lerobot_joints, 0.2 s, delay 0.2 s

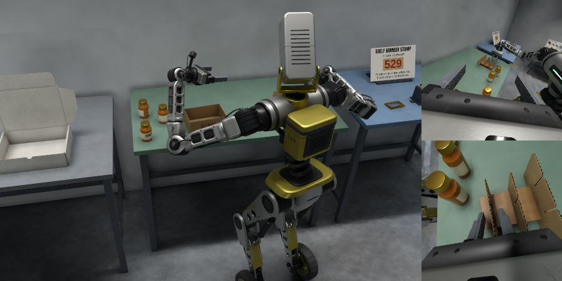R joints -5 58 17 100 -83 90 -67, 378 -367 65, 20 61 -77, 95 -31 0, 30. L joints 44 46 -6 111 -58 80 -30, 393 152 354, 7 -97 -24, -100 -8 2, 110. Torso joints 385. Base. Camera -981 977 1174, 69 -40 -60, -50 -87 1
{"right_j1.pos": -5.1, "right_j2.pos": 57.5, "right_j3.pos": 16.8, "right_j4.pos": 100.5, "right_j5.pos": -83.5, "right_j6.pos": 90.2, "right_j7.pos": -66.9, "right_grip.pos": 28, "left_j1.pos": 44.3, "left_j2.pos": 45.8, "left_j3.pos": -5.6, "left_j4.pos": 111.3, "left_j5.pos": -58.5, "left_j6.pos": 80.5, "left_j7.pos": -29.8, "left_grip.pos": 100, "t1.pos": 385.1, "forward.pos": 0.0, "left.pos": 0.0, "turn_left.pos": 0.0}

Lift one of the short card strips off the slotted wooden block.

{"right_j1.pos": -5.4, "right_j2.pos": 57.4, "right_j3.pos": 17.1, "right_j4.pos": 100.7, "right_j5.pos": -83.7, "right_j6.pos": 90.0, "right_j7.pos": -66.5, "right_grip.pos": 0, "left_j1.pos": 44.3, "left_j2.pos": 45.8, "left_j3.pos": -5.6, "left_j4.pos": 111.3, "left_j5.pos": -58.5, "left_j6.pos": 80.5, "left_j7.pos": -29.8, "left_grip.pos": 100, "t1.pos": 385.1, "forward.pos": 0.0, "left.pos": 0.0, "turn_left.pos": 0.0}
